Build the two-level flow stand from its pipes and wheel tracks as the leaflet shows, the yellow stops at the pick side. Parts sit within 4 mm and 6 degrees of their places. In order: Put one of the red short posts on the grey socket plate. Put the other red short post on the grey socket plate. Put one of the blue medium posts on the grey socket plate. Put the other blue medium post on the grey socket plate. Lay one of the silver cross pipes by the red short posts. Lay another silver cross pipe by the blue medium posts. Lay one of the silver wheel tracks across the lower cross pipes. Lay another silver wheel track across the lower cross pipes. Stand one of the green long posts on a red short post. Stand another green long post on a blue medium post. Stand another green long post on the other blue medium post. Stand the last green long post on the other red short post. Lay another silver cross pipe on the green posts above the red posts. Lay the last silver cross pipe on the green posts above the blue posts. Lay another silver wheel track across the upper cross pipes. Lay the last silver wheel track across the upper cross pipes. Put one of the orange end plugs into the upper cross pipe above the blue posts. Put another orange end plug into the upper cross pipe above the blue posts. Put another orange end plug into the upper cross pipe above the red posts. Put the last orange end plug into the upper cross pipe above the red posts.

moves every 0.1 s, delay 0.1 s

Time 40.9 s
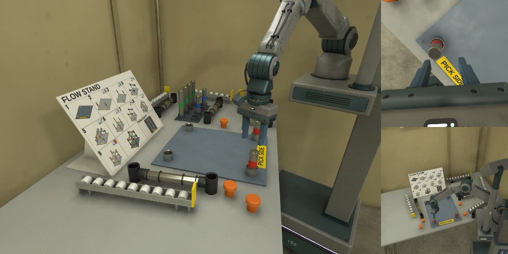C524 R547583417501600500438500579050e595474471

R487490570500513500500
R486494572500513500500
R486498572500513499500
R486499571500513499500
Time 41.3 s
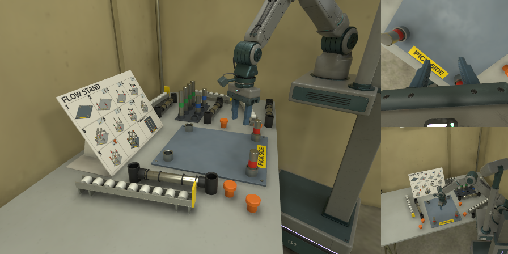C524 R542580446500600500453500588050e594463487

R486500571501513500500
R486500571501513500500
R487500571500513500500
R486500572500513500500
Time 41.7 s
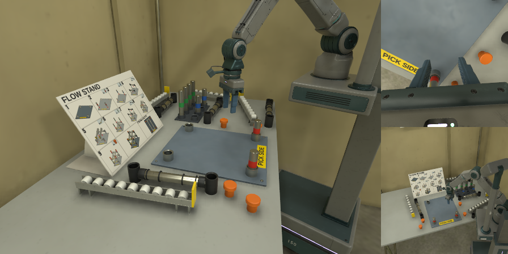C524 R537581474501600500470500595050e592459501

R486500572500513500500
R486501571501513500500
R486500571501513500500
R487500571500513500500
